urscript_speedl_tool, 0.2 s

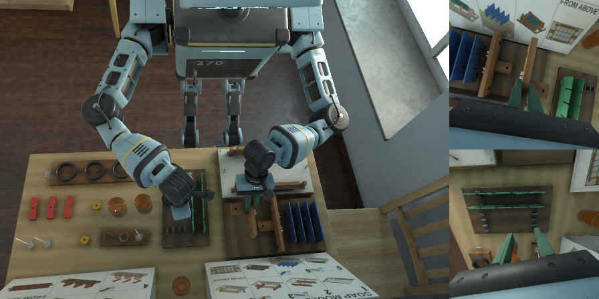R -34 976 287, 0 100 0, 28 0 -96, 42. L 193 983 309, 4 91 -42, -100 0 -9, 12. Base. Camera 1914, 10 88 46, 99 -11 0

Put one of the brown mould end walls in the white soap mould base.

speedl(in_tool([0.000, 0.000, 0.000, 0.00, 0.00, 0.00]), a=5) # right
rq_move(158) # right
speedl(in_tool([-0.212, 0.018, -0.116, 0.00, 0.00, 0.00]), a=5) # left
rq_move(254) # left
set_base([0.000, 0.000, 0.00])
